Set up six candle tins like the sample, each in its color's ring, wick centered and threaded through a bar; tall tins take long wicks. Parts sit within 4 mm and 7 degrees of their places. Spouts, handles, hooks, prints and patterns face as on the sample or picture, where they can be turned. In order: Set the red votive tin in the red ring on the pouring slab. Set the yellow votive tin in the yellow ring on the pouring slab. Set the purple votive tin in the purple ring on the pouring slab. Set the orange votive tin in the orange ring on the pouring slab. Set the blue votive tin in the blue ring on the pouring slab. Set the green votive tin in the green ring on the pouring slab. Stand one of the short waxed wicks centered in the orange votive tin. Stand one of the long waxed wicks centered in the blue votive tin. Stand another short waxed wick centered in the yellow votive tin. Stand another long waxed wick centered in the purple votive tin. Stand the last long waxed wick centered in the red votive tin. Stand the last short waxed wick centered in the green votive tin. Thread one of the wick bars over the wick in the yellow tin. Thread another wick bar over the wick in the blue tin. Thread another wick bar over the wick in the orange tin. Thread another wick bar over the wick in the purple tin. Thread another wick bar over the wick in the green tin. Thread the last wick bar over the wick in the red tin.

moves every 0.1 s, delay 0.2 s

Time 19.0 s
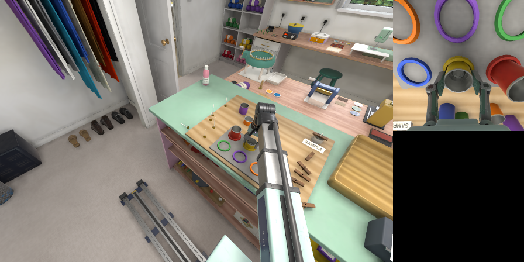C548 R576669382500600500427500569055e572614357

R500500500
hold
hold
R500490500
R500479501
R500464509
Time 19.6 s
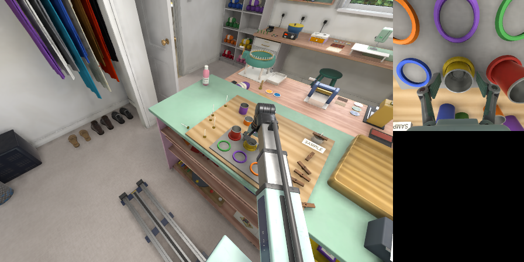C548 R576669382500600500427500569075e572614357

R501456520
R503459539
R504469555
R505481568
R505491574
